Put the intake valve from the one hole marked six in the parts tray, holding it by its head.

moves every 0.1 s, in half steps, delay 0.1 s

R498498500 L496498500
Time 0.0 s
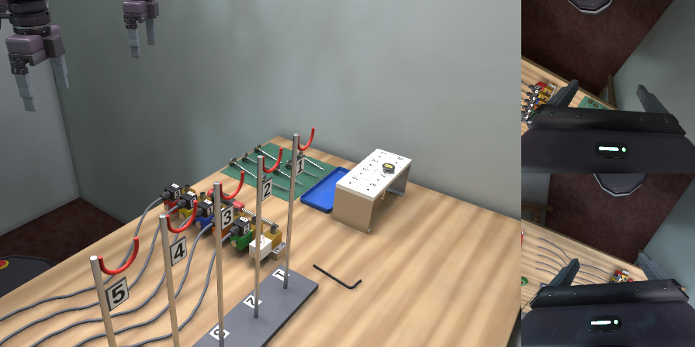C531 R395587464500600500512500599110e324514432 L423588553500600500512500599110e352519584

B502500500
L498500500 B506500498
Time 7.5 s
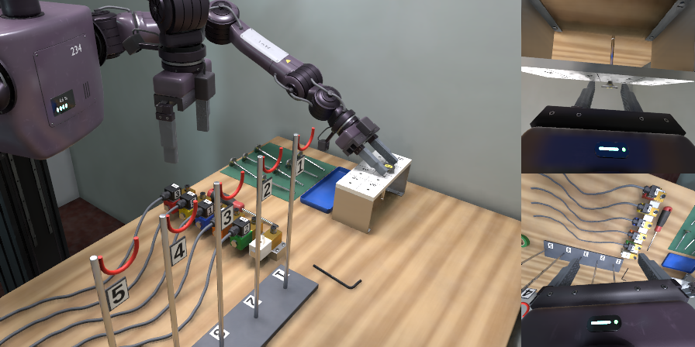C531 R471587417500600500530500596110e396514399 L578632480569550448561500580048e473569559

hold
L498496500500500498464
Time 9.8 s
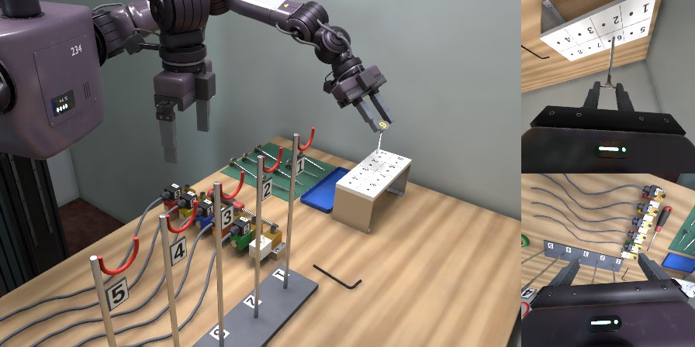C531 R471588417500600500530500596110e396514399 L570606480552568449582476552029e469550558

L474504504528524499500e505494470
L476506504528524500500
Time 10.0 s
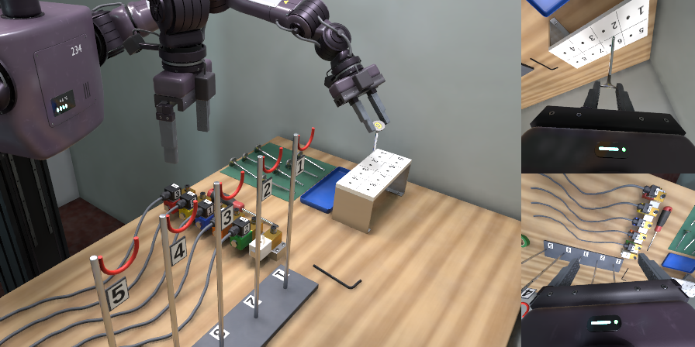C531 R471588417500600500530500596110e396514399 L567607481548573451586471541029e469548557

L476506504528524500500
L476504504528526499500e503492464
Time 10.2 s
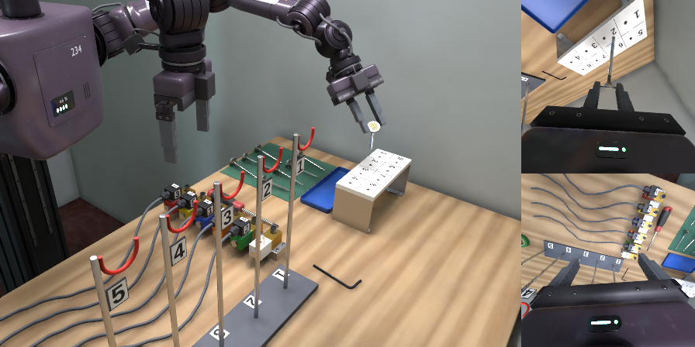C531 R471587417500600500530500596110e396514399 L565608481543578455590467529029e469547554

L476504504528526499500e505500464
L475506506526524500500e505498462
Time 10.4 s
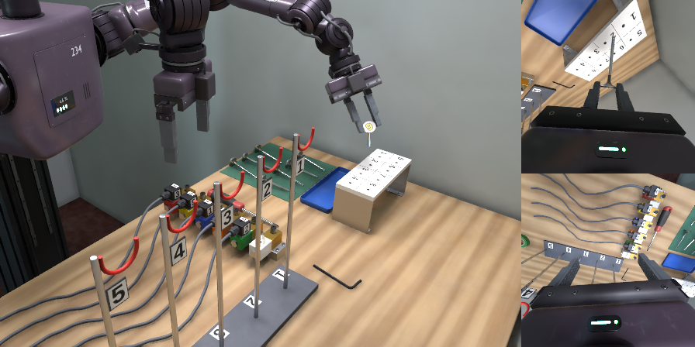C531 R471587417500600500530500596110e396514399 L562608481540583460592464516029e469546551

L476506504526524500500e502494458
L475504506528524499500e502494456
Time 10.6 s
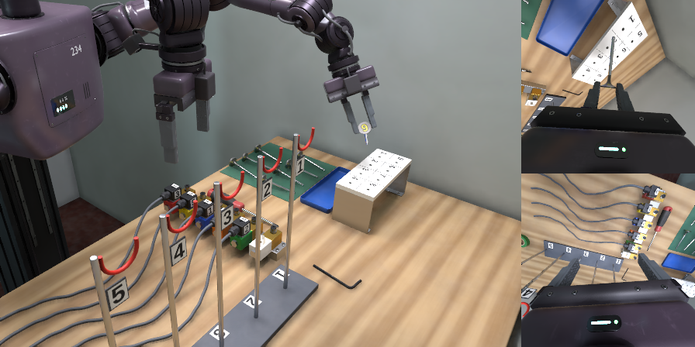C531 R471587417500600500530500596110e396514399 L560609482536586465593463504029e469545548

L475506506528524499500e504502456
L476504504528524499500e504504456
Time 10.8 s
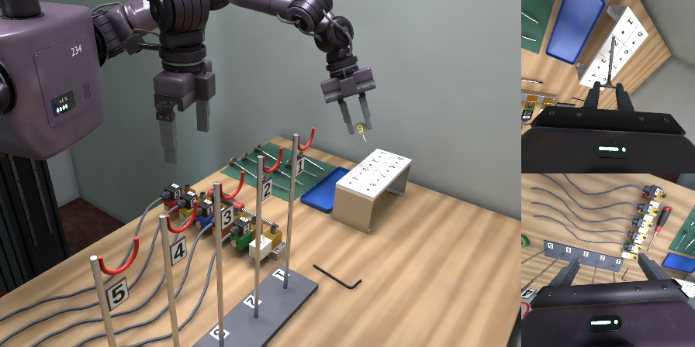C531 R471587417500600500530500596110e396514399 L557610482533590471592463491029e469544544

L475508506528524500500e502504456
L477508506528524500500e500504456
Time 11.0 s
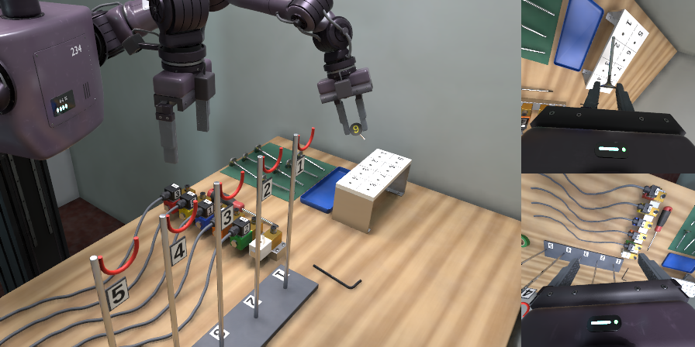C531 R471587417500600500530500596110e396514399 L555611483531592478591464478029e469544541

L475510506528524500500
L475512508528524499500
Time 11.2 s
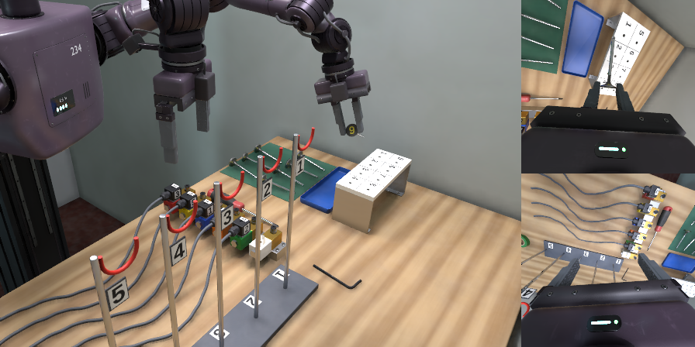C531 R471587417500600500530500596110e396514399 L553612483529594485588467466029e469544537

L477512508526524498500
L477514508526524500500e499510464
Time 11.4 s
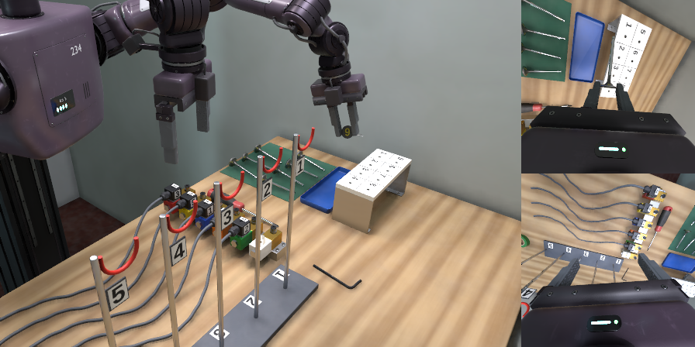C531 R471588417500600500530500596110e396514399 L550614484528596492584471454029e468543534

L479516508528524500500
L477522508528526500500
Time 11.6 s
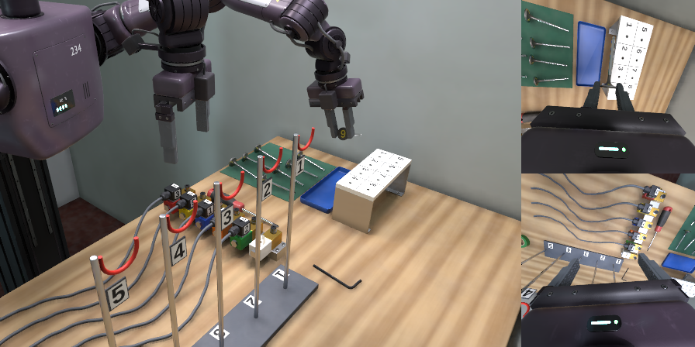C531 R471587417500600500530500596110e396514399 L548615485528596499579477444029e468543531

L477526506528526499500
L477532508528524499500
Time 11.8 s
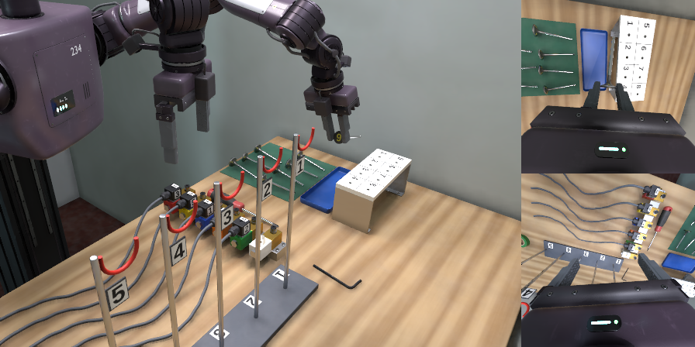C531 R471588417500600500530500596110e396514399 L546618486528596507573483434029e467543527

L479542508526524498500
L481562506524522498500
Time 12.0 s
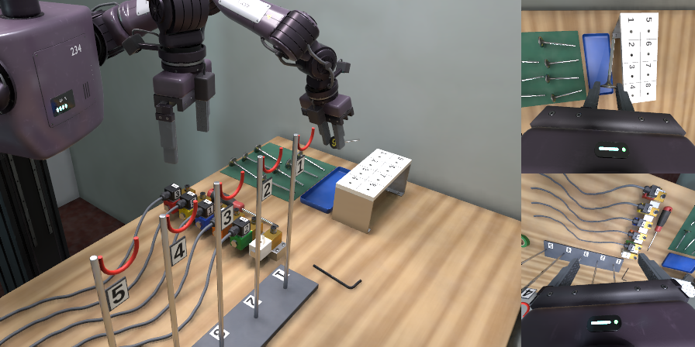C531 R471587417500600500530500596110e396514399 L544622486530594515567491426029e467543525

L483578507520518500500e514546479
L490582503512512499500
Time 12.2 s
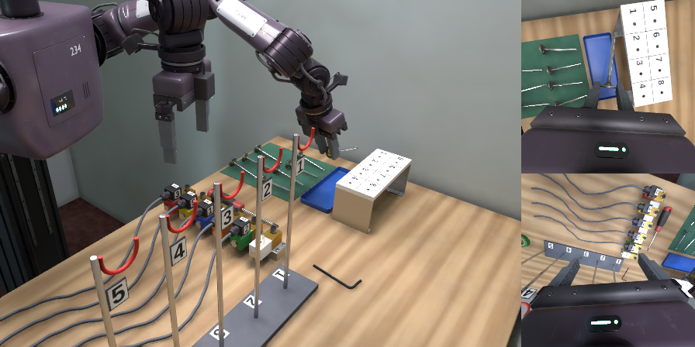C531 R471587417500600500530500596110e396514399 L542630487531593521560498420029e467545523

L496578504
L496560502e514548495
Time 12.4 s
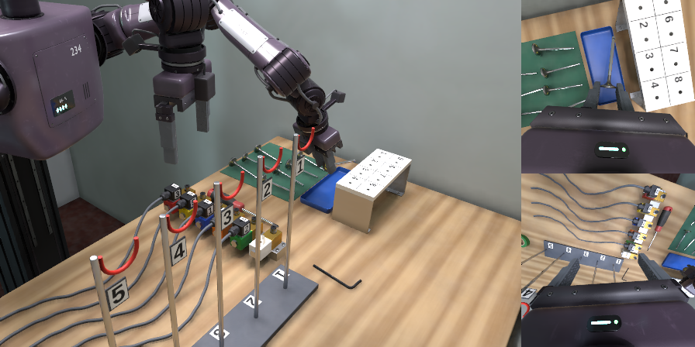C531 R471588417500600500530500596110e396514399 L542640487532592523557500418029e469550522

L496540502e512542497
L496520502
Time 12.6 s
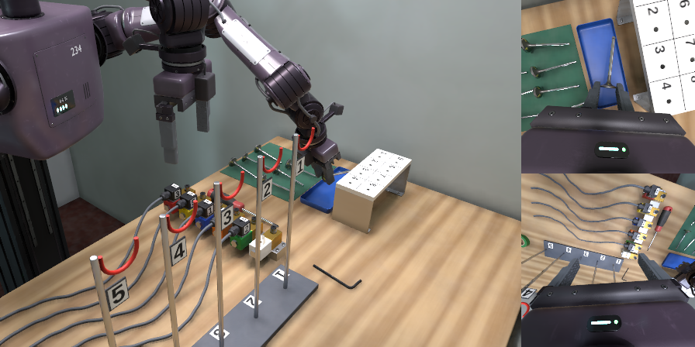C531 R471588417500600500530500596110e396514399 L542646487532592523557500418029e471555522

L498504502
hold
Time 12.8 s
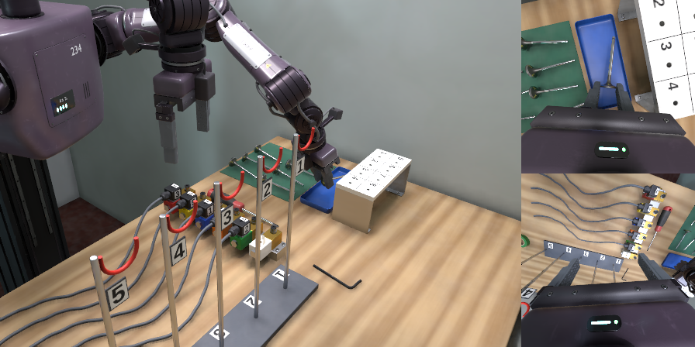C531 R471587417500600500530500596110e396514399 L542648487532592523557500418029e471557522

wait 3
L498496504
hold
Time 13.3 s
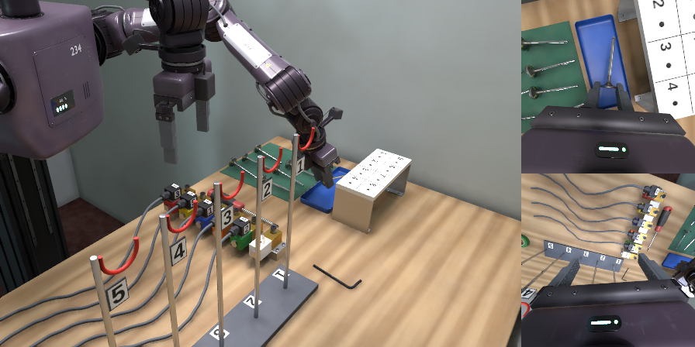C531 R471588417500600500530500596110e396514399 L542647487532592523557500418029e471557522

hold
L498500502
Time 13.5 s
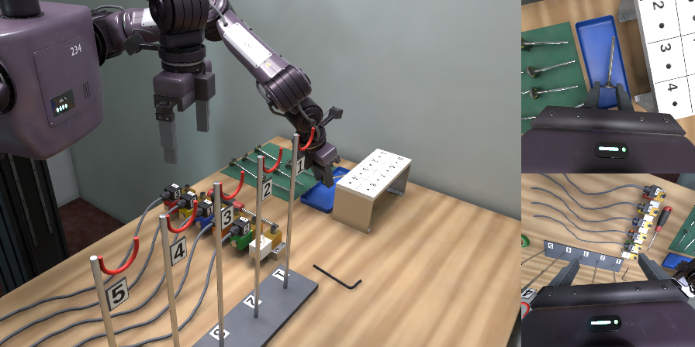C531 R471588417500600500530500596110e396514399 L542647487532592523557500418029e471557522

hold
L498500502
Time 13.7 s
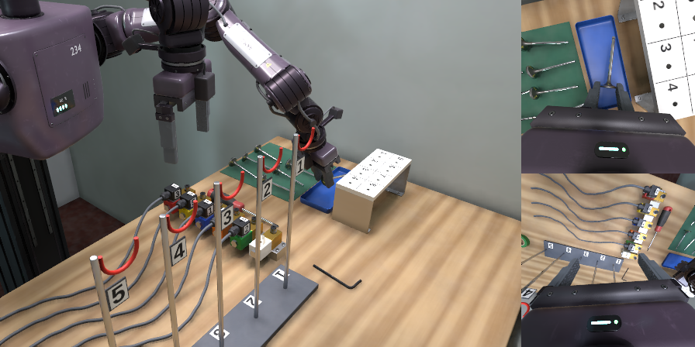C531 R471588417500600500530500596110e396514399 L542647487532592523557500418029e471557522

L498510502
L498524502
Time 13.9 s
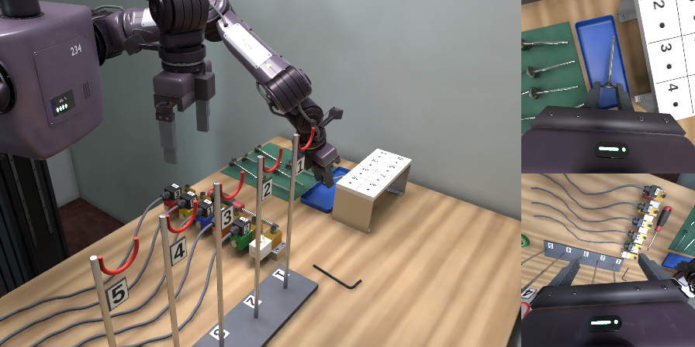C531 R471588417500600500530500596110e396514399 L542648487532592523557500418029e471557522

L498532502
L496532502
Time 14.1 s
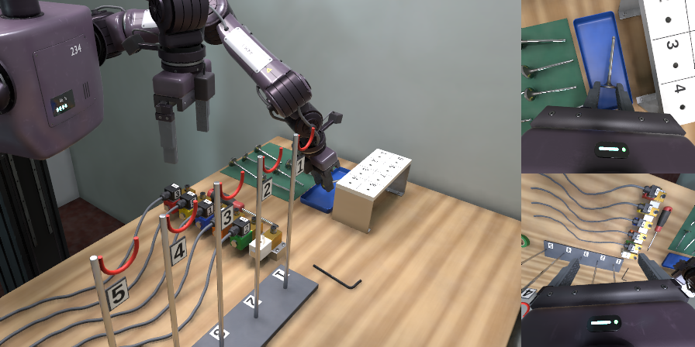C531 R471587417500600500530500596110e396514399 L542651487532592523557500418029e472559522

L496522500
L498514502500500500500
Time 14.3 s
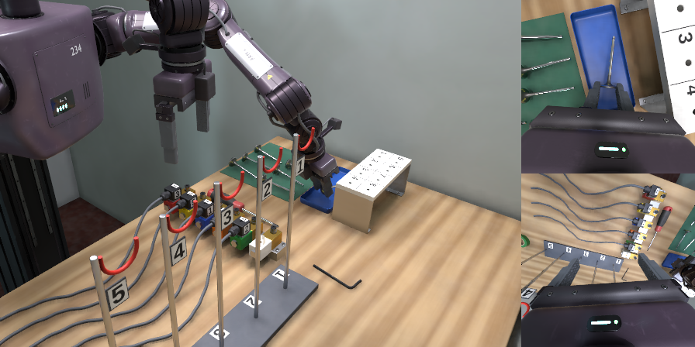C531 R471588417500600500530500596110e396514399 L542655487532592523557500418029e472561522

L498506502
hold
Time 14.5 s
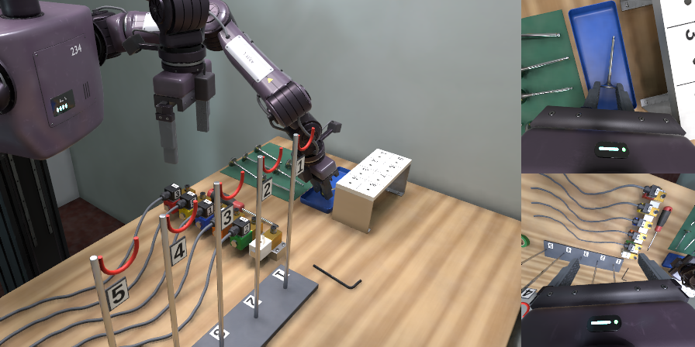C531 R471588417500600500530500596110e396514399 L542656487532592523557500418029e472562521

hold
L498498502500500500510
L498498502500500500509
hold
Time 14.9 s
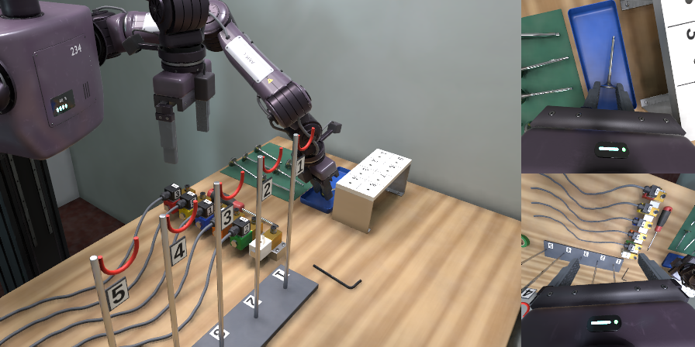C531 R471587417500600500530500596110e396514399 L542656487532592523557500418029e472563521

hold
hold
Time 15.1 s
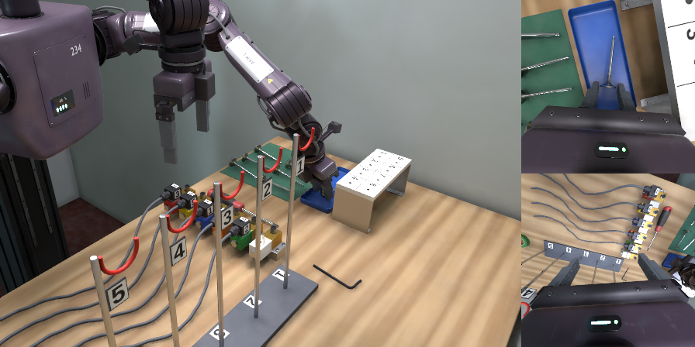C531 R471587417500600500530500596110e396514399 L542656487532592523557500418038e472563521

hold
L498494502
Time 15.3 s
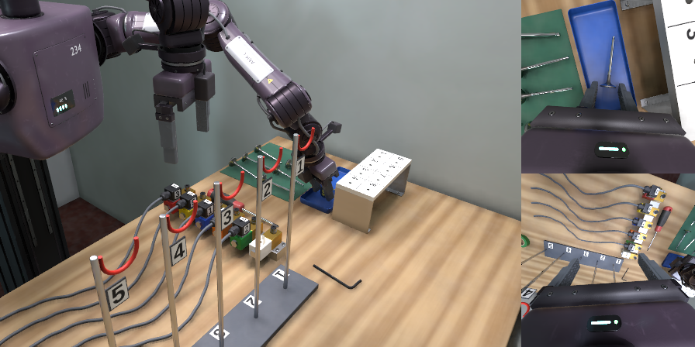C531 R471587417500600500530500596110e396514399 L542656487532592523557500418038e472563521

L498476502
L496456502
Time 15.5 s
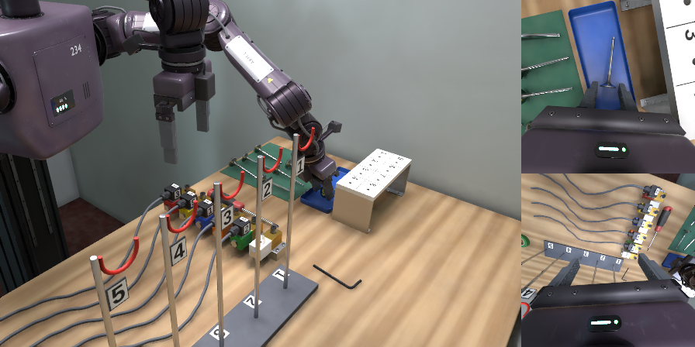C531 R471588417500600500530500596110e396514399 L542655487532592523557500418038e472562521

L494438503498500502500
L491430507497500506540
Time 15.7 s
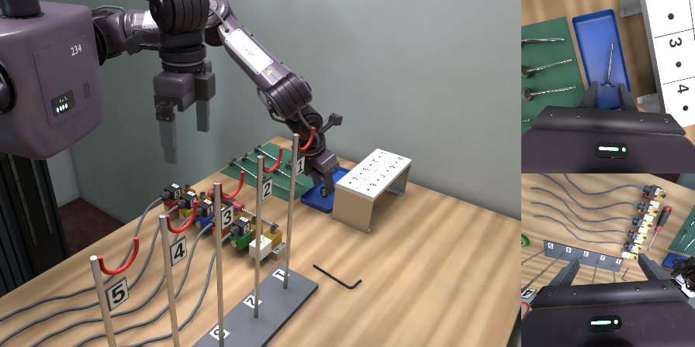C531 R471588417500600500530500596110e396514399 L542650487532592523557500418038e472560522

L481424514493500513540
L468422519486500519540
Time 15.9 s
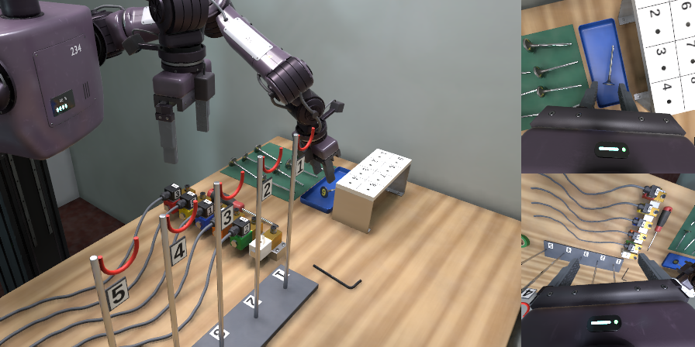C531 R471587417500600500530500596110e396514399 L541642488529593521557501418038e471555524

L462426525482500522540
L459432527482500526540
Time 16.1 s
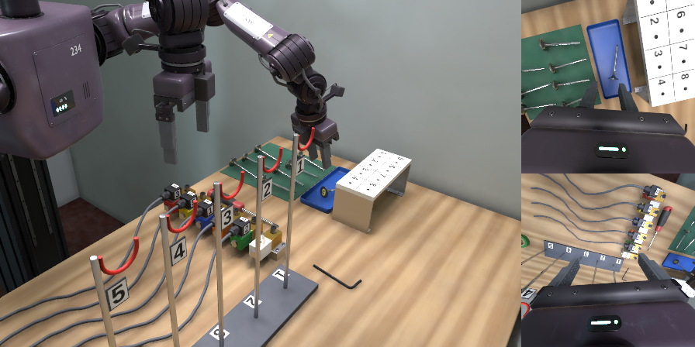C531 R471588417500600500530500596110e396514399 L537633490522596515557500418046e471550530

L466444521486500523540e488468521
L474458516488498517540e485468507
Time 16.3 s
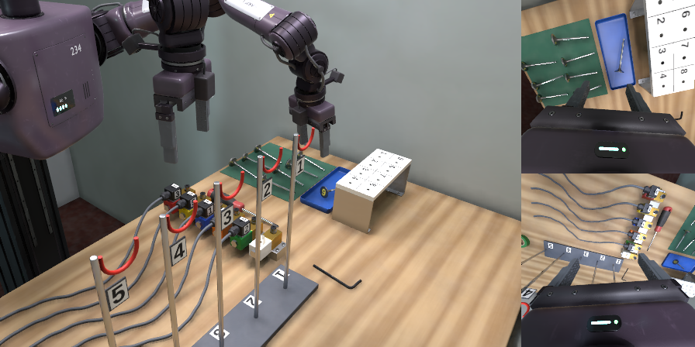C531 R471587417500600500530500596110e396514399 L533626493513599508557500418075e470546536

L483476509495498510530
hold
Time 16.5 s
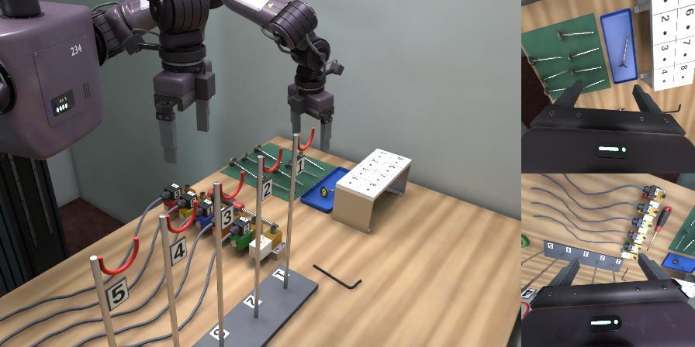C531 R471588417500600500530500596110e396514399 L531622494508600505557500418102e468542538

hold
hold
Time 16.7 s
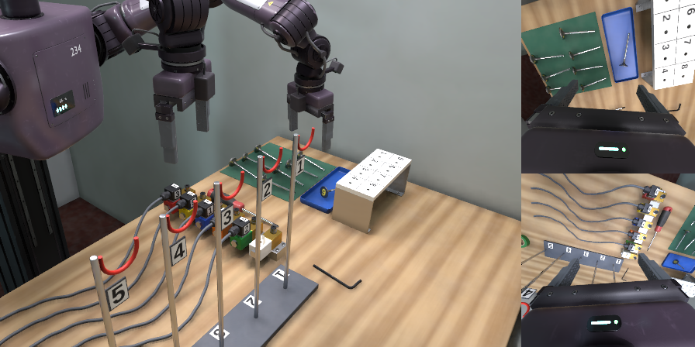C531 R471587417500600500530500596110e396514399 L531622494507600505558500418110e468541537

hold
hold
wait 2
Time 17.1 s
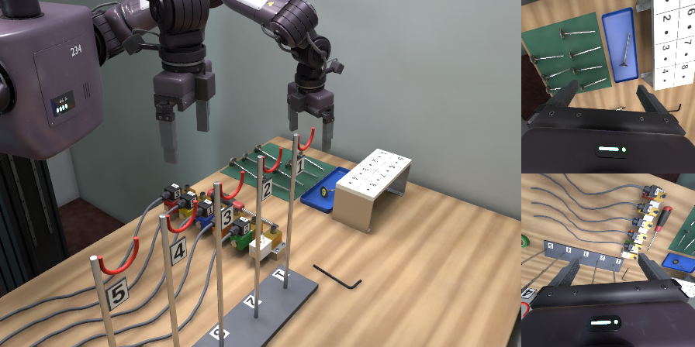C531 R471587417500600500530500596110e396514399 L531622494507600506558500418110e468541537

L496500500
hold
hold
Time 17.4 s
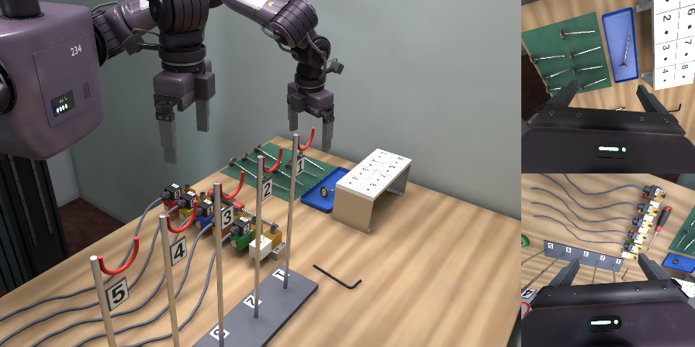C531 R471587417500600500530500596110e396514399 L531622494507600506558500418110e468541537

hold
hold
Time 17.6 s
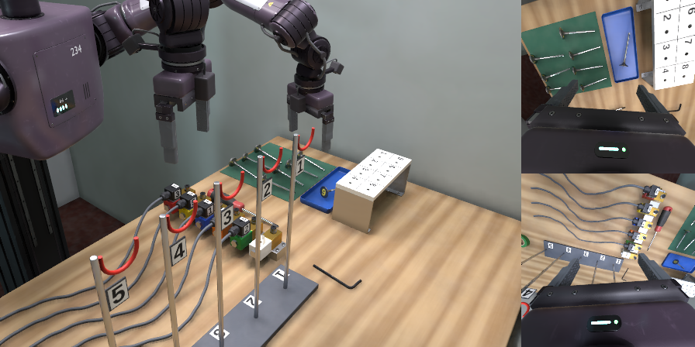C531 R471587417500600500530500596110e396514399 L531622494507600506558500418110e468541537

hold
hold
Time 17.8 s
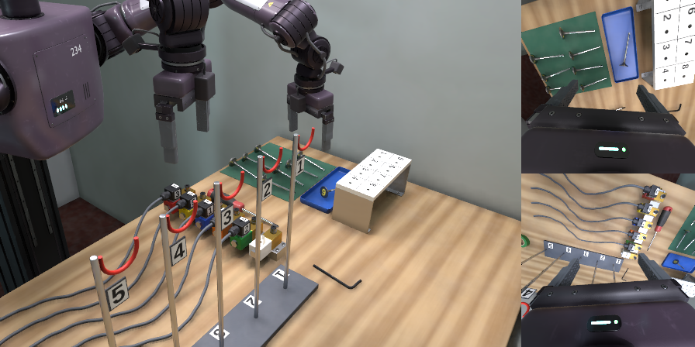C531 R471587417500600500530500596110e396514399 L531622494507600506558500418110e468541537

hold
hold
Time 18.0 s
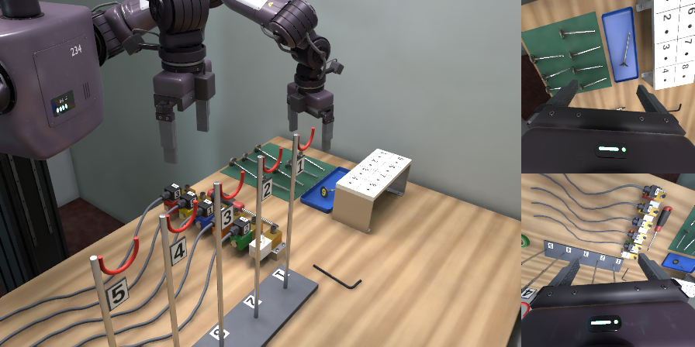C531 R471587417500600500530500596110e396514399 L531622494507600506558500418110e468541537

hold
hold
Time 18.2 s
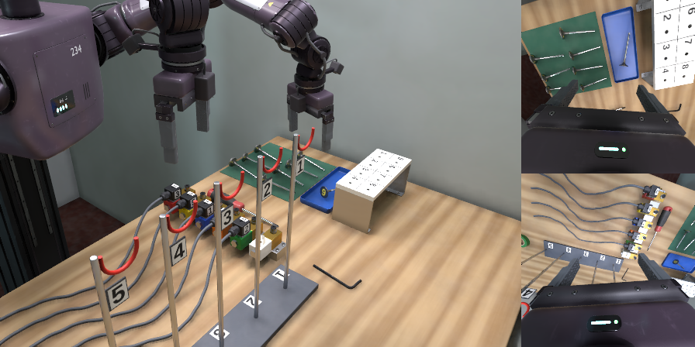C531 R471587417500600500530500596110e396514399 L531622494507600506558500418110e468541537

done
